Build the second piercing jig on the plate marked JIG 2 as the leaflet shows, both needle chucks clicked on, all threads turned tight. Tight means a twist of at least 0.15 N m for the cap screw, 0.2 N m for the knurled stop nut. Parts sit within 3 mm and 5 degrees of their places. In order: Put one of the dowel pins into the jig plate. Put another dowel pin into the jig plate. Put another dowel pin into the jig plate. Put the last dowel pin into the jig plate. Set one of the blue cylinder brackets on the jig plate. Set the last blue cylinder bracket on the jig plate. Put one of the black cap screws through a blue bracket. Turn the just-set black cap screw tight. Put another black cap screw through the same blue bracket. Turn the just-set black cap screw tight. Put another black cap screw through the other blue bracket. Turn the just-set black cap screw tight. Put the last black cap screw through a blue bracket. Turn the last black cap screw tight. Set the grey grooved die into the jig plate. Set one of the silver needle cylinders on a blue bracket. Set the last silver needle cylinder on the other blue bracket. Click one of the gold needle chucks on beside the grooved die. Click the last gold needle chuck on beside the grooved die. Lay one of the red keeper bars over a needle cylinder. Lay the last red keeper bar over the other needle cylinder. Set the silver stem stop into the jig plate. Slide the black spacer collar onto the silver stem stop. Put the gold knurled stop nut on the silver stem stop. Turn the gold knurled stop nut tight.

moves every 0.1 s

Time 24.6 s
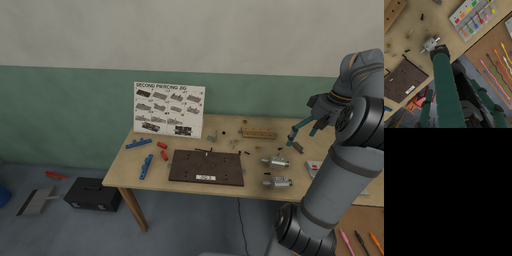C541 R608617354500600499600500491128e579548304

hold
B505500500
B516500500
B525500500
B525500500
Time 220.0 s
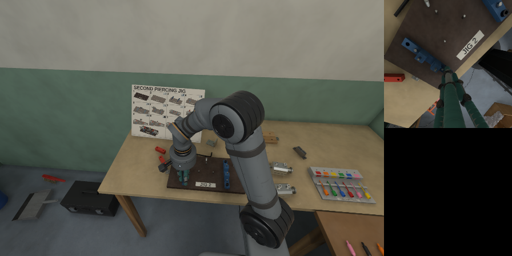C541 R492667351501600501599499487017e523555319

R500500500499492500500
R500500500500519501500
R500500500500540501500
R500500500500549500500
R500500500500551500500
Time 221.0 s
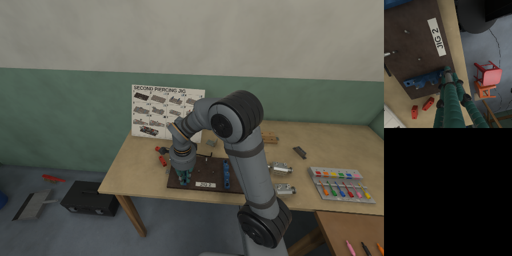C541 R492667352501600501539500408017e523554319

R501500500500460500500
R500500500499450500500
R500500500499449499500
R500500501500449500500
R500500500500453500483
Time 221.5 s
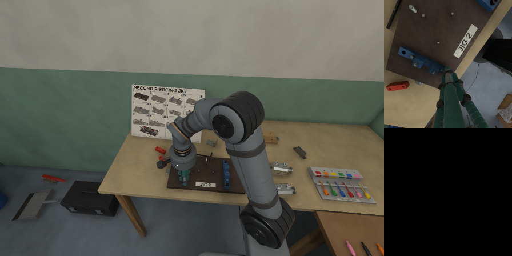C541 R493667352501600501595499470017e524555319

R500500500500470500500
R500500500500491500500
R500500500500518500500
R500500500500541500500
R500500500500550500500
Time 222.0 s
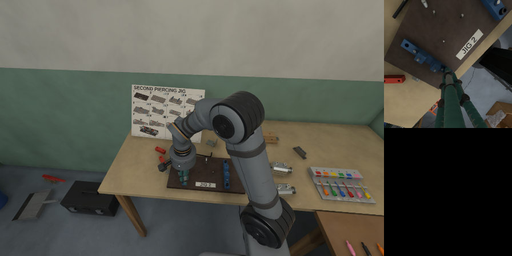C541 R492667351501600500594499467011e523555319

R500500500500551500500
R500500500500550501500
R500500500501547501510
R500500500501530500507
R500500500500509499500
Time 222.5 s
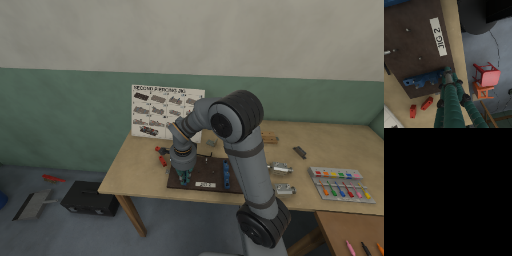C541 R492667352501600501539501408017e522554319

R500500500500482499500
R500500500500460500500
R500500500499450500500
R500500500499449500500
R500500500500449500500
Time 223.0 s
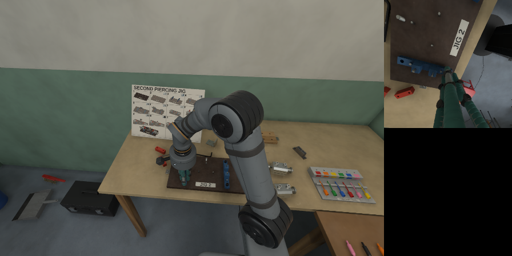C541 R492667351501600500588499452018e523554319

R500500500500452500483
R500500500500470500500
R500500500500488500500
R500500500
hold
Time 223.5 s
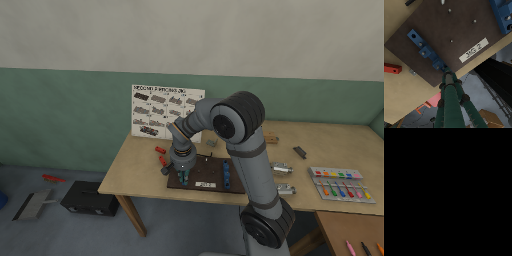C541 R492667351501600501600499498011e523555319

hold
hold
hold
R500500500500521500500
R500500500500543500500
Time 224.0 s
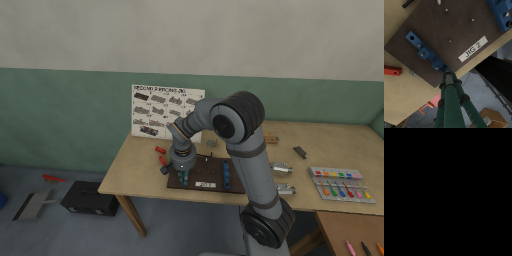C541 R492667351501600501600499494010e523555319

R500500500500551500500
R500500500500551500500
R500500500500550500500
R500500500500547500510e502500500
R500500500501530500507
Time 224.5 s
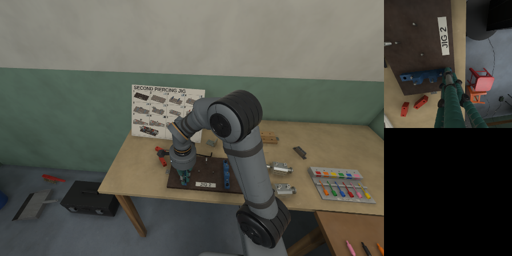C541 R493667351501600500553499416011e522554319

R501500500501509500500
R500500500500482500500
R500500501499460500500
R500500501499450500500
R500500500500449500500
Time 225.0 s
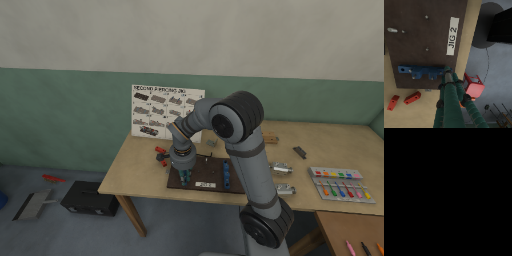C541 R492667352501600500577499436018e523555319

R500500499500449500500
R500500499500452500482
R500500500499470500500
R500500500499492500500
R500500500500519500500
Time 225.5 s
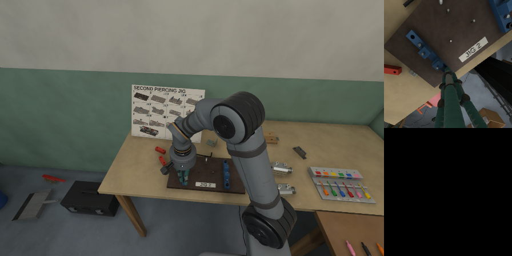C541 R492667351501600500600499495011e524555319

R500500500501540500500
R500500500500549500500
R500500500500551500500
R500500500500551500500
R500500500501547500510
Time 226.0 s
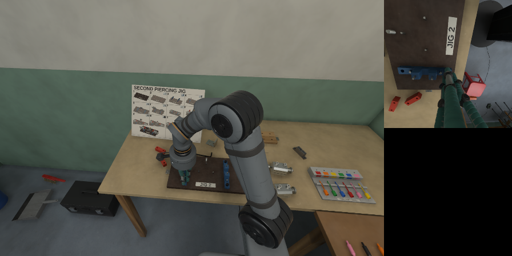C541 R492667351501600500561499421010e523554319

R500500500501531500506
R500500500500509500500
R500500500500481500500
R500500500500459500500
R500500500500450500500
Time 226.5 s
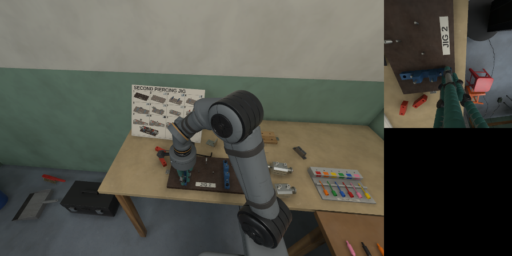C541 R492667351501600501564500423017e523554319

R500500500499449499500
R500500500499449499500
R500500500500453500483
R501500500500470500500
R500500500500492500500
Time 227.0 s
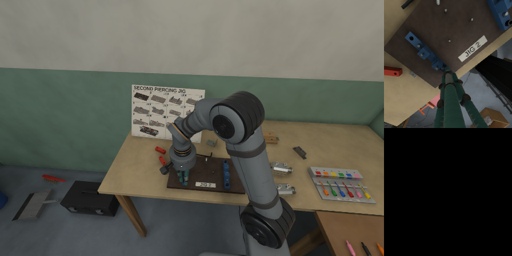C541 R492667351501600501600499496012e523555319

R500500500500519500500
R500500500500540500500
R500500500500549501500
R500500500500551501500
R500500500500551500500
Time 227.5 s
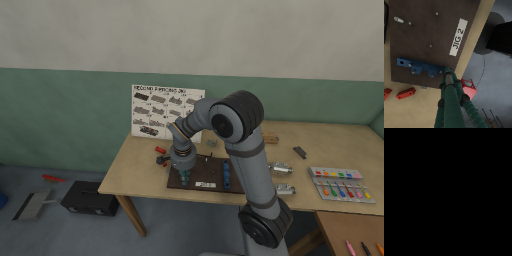C541 R492667351501600500575500434010e523554319

R500500500500548500510
R500500500500530500507
R500500500500508500500
R500500500500481500500
R500500500500460499500
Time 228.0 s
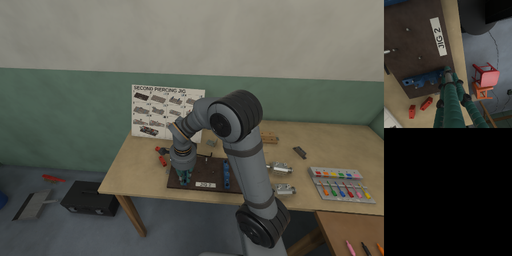C541 R492667351501600500549500413018e522554319

R500500500500451499500
R500500500500449500500
R500500500500449500500
R500500500500452500482
R500500500499470500500
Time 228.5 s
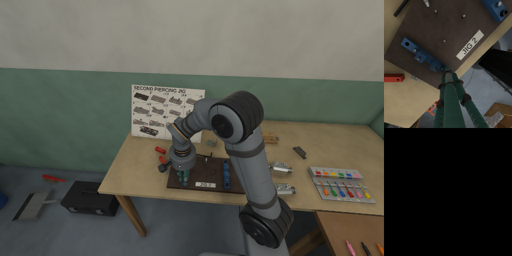C541 R492667351501600501599499487017e523555319

R500500501499492500500
R500500500500519500500
R500500500501540500500e502500499
R500500500500549500500
R500499500500551501500
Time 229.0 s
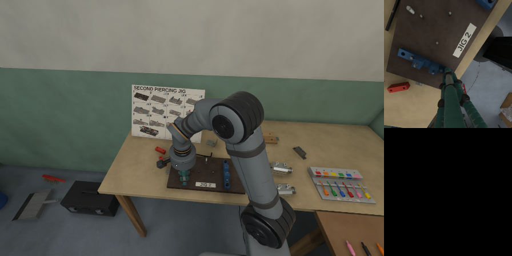C541 R492667352501600500586499450010e523555319

R500499500501551501500
R500499500501548500510
R500499500500531500506
R500500500500486500500
hold
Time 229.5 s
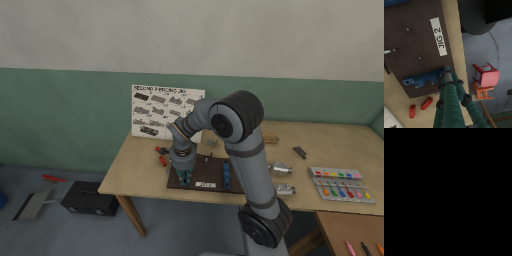C541 R492667351501600501551500414021e523554319

hold
hold
hold
R500500500500484500500
R500500500500467500500
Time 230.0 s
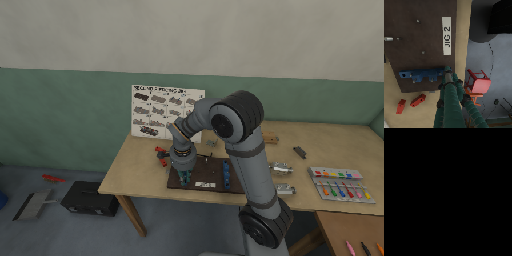C541 R492667351501600501565500424017e523554319

R500500500500461500500
R500500500500461500500
R500500500500461499500
R500500500500463499500
R500500500500476500500
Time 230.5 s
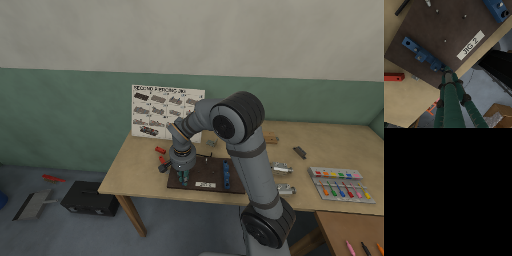C541 R492667351501600501599499487017e524555319

R501500500500491500483
R500500500500497500500
R499500500500498500500
hold
R500500500
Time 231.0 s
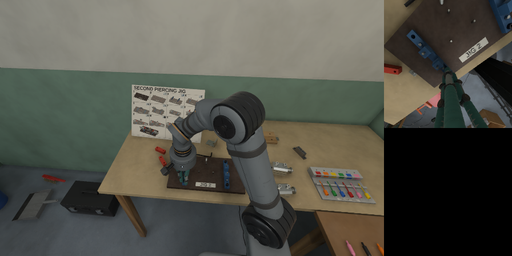C541 R492667351501600501600499497012e524555319

R500500500500500500500
hold
hold
hold
R500500500500505500500
R500500500500511500500
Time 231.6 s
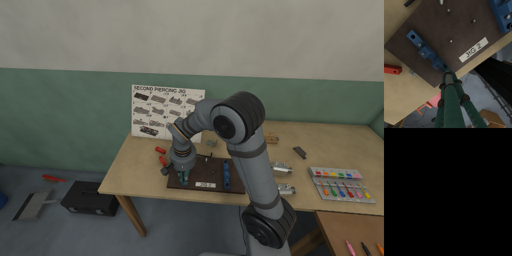C541 R492667351501600501600499495011e524555319

R500500500500514500500
R500500500500513500500
R500500500500498500500
hold
hold
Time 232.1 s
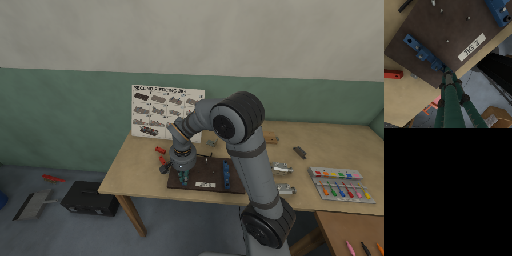C541 R492667351501600501599499487012e523555319

hold
hold
R500500500500500500510
R500500500500500500506
hold
hold
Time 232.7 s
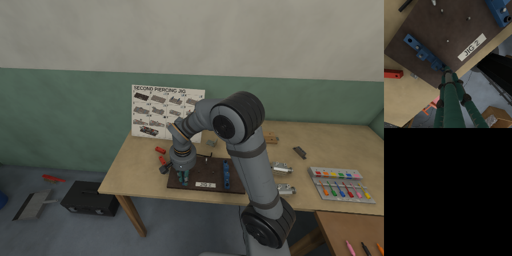C541 R492667351501600501599499487018e523555319

R500498500
R500490500
R501481500
R507473504500504500500
R515471509500509500532
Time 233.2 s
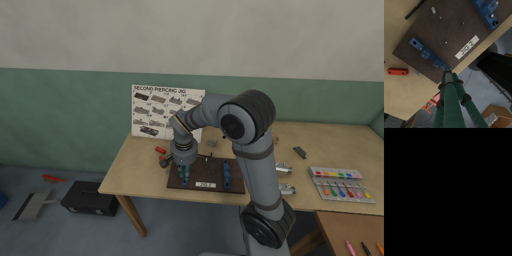C541 R495658353501600501599499483018e527552316

R531482518499519499500
R544496526499529499500
R551505530499534499500
R554506531499535499500
R554506531499535499500
